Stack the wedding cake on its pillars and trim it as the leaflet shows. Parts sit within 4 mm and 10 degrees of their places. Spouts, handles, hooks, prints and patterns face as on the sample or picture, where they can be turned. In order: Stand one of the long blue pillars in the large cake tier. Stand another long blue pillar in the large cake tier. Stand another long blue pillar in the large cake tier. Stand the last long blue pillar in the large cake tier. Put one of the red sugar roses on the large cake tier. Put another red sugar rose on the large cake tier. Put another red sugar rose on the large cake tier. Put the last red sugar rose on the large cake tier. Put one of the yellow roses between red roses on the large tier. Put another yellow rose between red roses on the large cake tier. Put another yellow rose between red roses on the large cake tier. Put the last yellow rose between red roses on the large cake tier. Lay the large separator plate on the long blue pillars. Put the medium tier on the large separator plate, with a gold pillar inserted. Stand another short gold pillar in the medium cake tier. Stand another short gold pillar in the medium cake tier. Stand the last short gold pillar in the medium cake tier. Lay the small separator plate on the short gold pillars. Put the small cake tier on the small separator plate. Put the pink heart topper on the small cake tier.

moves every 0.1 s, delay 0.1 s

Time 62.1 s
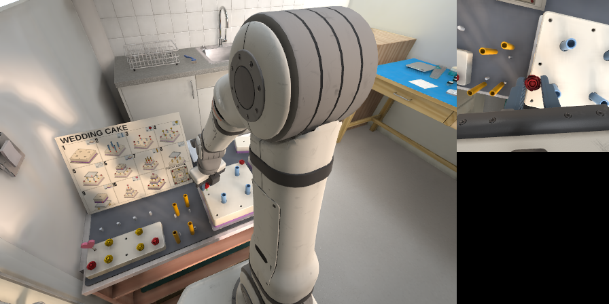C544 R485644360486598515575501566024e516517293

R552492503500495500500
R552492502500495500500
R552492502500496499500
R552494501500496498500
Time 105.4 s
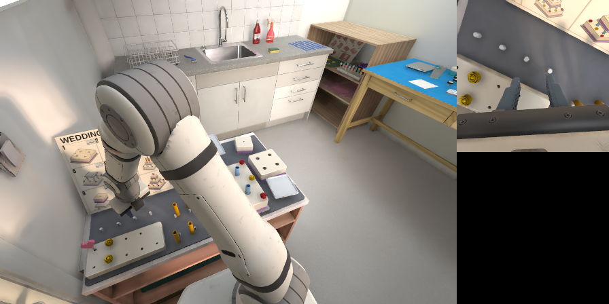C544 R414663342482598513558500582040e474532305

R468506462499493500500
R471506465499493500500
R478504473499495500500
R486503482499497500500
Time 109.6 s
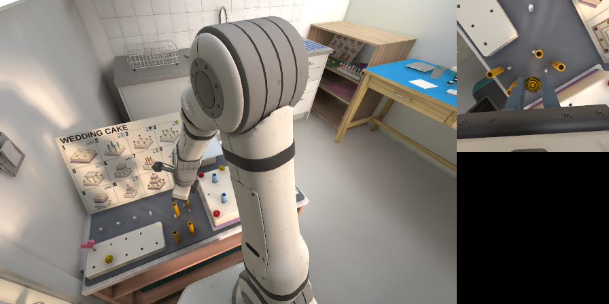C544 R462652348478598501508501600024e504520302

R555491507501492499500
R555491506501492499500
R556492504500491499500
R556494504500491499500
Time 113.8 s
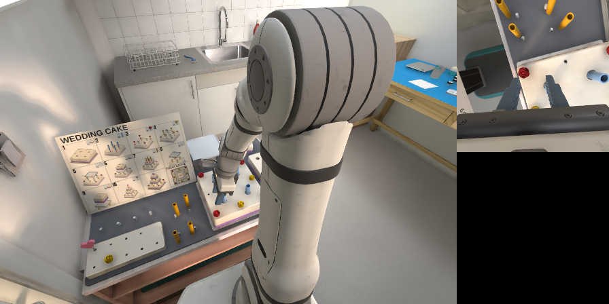C544 R486647348477597493477501597040e518517296

R448511489500500500500
R448511487
R448512485
R449512483500500500500
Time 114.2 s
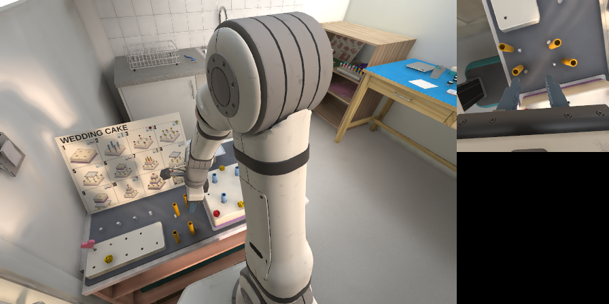C544 R464652342477597494477501597040e509519300

R450511481
R451511479
R452511477501500500500
R453512475
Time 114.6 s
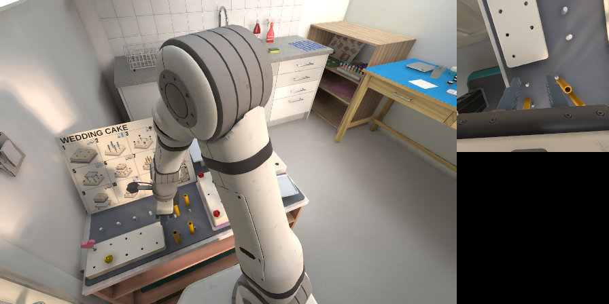C544 R440657332479598494477501597040e493523301

R454512473
R455511472500500500500
R455511471
R456511470
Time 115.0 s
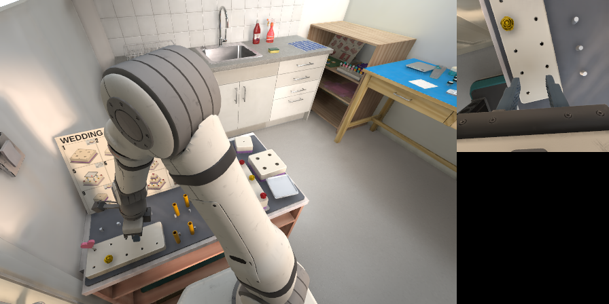C544 R422661321479598495477500597040e483526299

R458511472500500500500
R461510475
R470508480
R481505487
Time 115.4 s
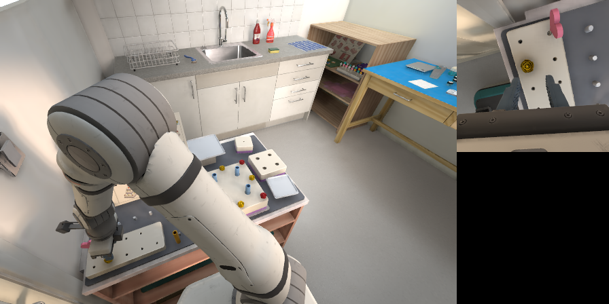C544 R404666309480598495477500597040e468533294

R491502494
hold
hold
hold
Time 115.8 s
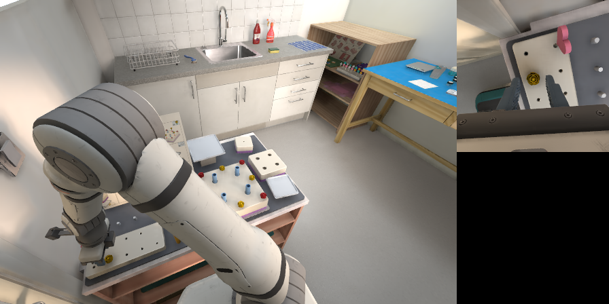C544 R401666307479598495477500597040e467534294

R501505500
R502511500500500499500
R501515500
R500517500
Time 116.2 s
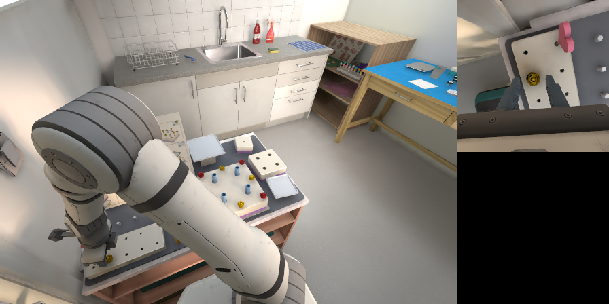C544 R402671307480598495477500597040e464536294

R500515500
R501512500
R501506500
hold
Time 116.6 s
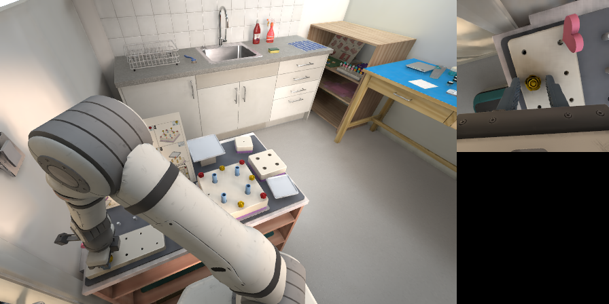C544 R402676307480598495477500597040e461539295

hold
R500500500500500500482
hold
hold
hold
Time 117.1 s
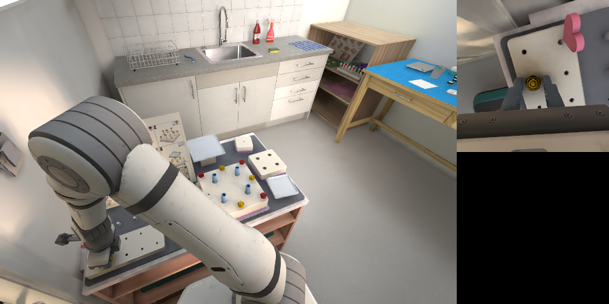C544 R402676307480598495477500597027e461539296

hold
hold
R500491500500500500497
R501481501
R507473505500502500500
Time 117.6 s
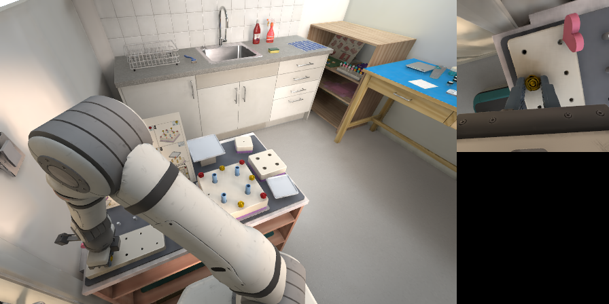C544 R402673307480598495477500597024e463537295

R514471510500505500500
R527475520500507500500
R537482528500507500500
R542488531500508500500
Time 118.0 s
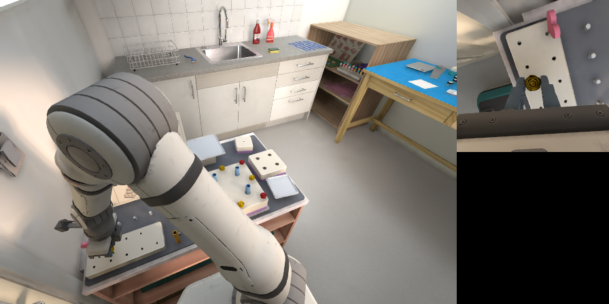C544 R409663312480598497483500599024e473530295

R543491532500508500500
R544492532500508500500
R544492532500507499500
R544492532500507499500
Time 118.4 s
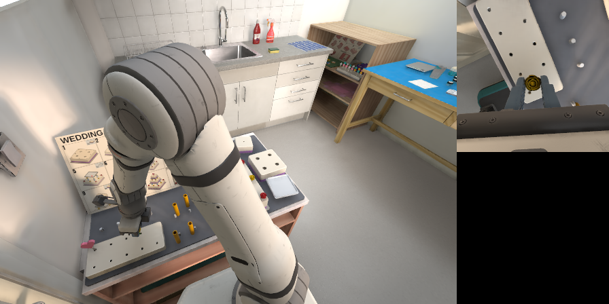C544 R427658326479598499495500600024e486525299

R544492532500508499500
R544492532501508499500
R544492533501508500500
R543492533500508500500
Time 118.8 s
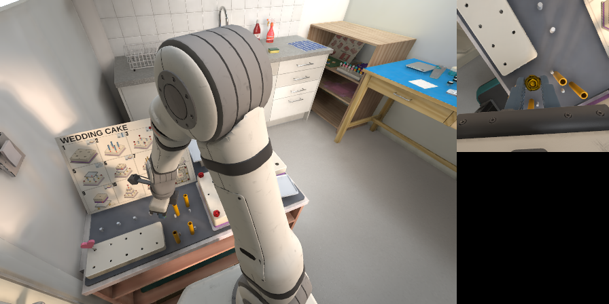C544 R449654342479598501508500600024e500521302

R544492533500508499500
R544493533501507499500
R544495532500507499500
R541500531500508499500
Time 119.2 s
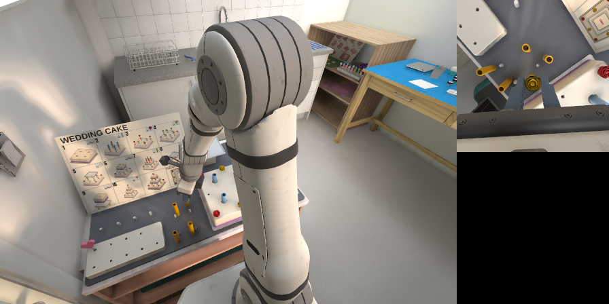C544 R465651354479598503518501598024e507520303

R536506527500508499500
R521513517501506499500
R507517506
R501512501
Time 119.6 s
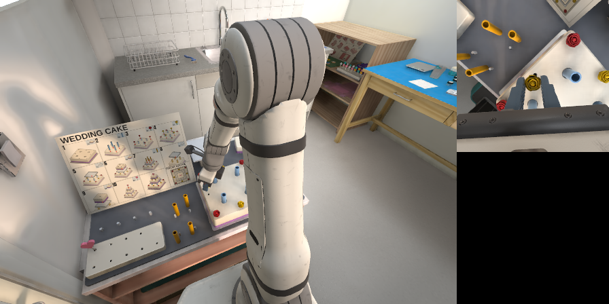C544 R480654365480598505529501596024e510522311

hold
hold
hold
R498505501503500503500
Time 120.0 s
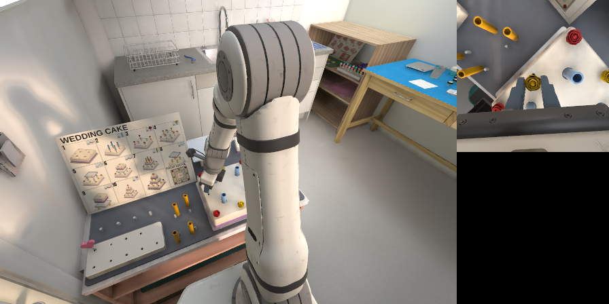C544 R480656365481598506529500596024e510522312

R497510501505500505500
R499511501504500504500
R500510501
R500510500
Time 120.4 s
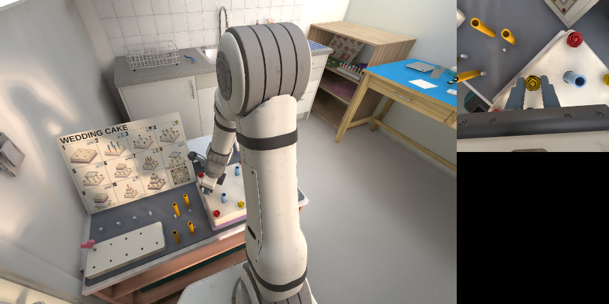C544 R479660366476596511529497596024e509524315

R500511500
R500512500
R500512500
R500508500
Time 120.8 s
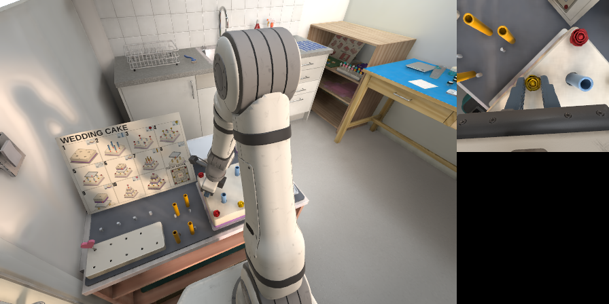C544 R479664365476596511529497596024e508525318

hold
hold
R500502500
R500500500500500499516
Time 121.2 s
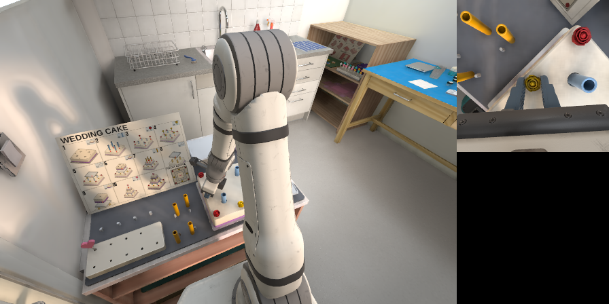C544 R479665366475596511529497596024e508526319

hold
hold
hold
hold
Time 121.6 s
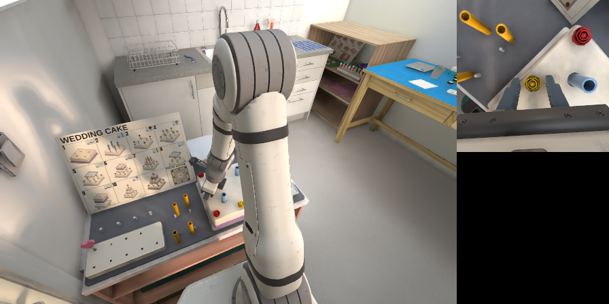C544 R479666365476596511529496596040e508526319

hold
R500491500
R500480500499501501500
R500469501496504502500
R501463505492508503500
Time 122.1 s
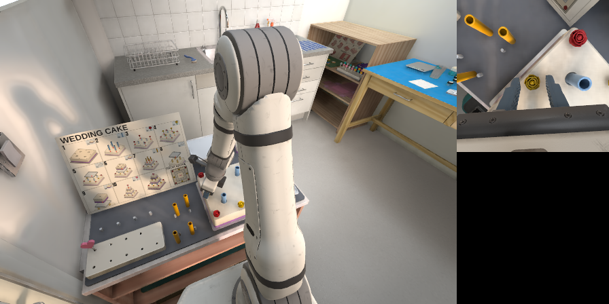C544 R479661365475596511530497595040e509524315

R503466514489511504500
R505474522488512505500
R506484531487512506500
R506491537487511506484
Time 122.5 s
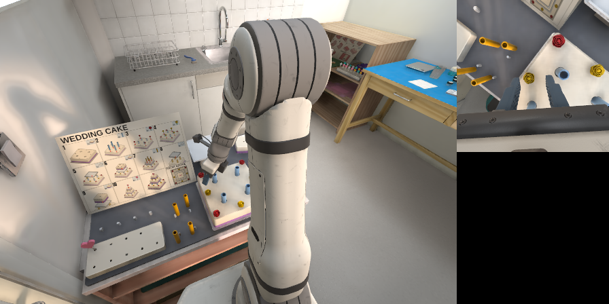C544 R480647371471596501543513589040e514521311

R507498544488511506500
R508503548488512505500
R509506550488512505500
R509507550488512506500
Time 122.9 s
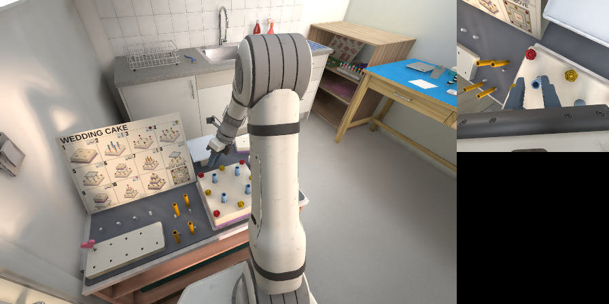C544 R483646389462592488556533576024e516529328

R509507550488512506500
R510507551488512505500
R509507551488513505500
R508506551489512506500
